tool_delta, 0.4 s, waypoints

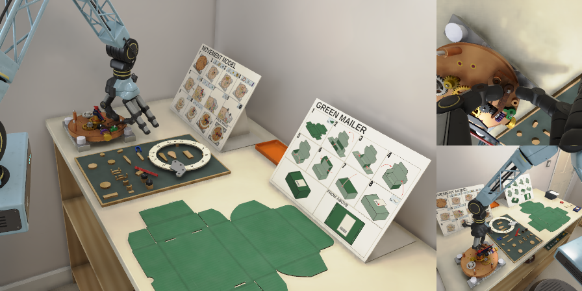R -320 748 1546, -7 100 3, 92 7 -38, 20, tips 0 -22 157, 30 124 157, 0 21 160, -30 123 158. Base. Camera 804, 2 47 88, 100 -5 0

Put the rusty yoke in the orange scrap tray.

R501500502500500499491t500504500i500501500m500495500r500502498 B500500500
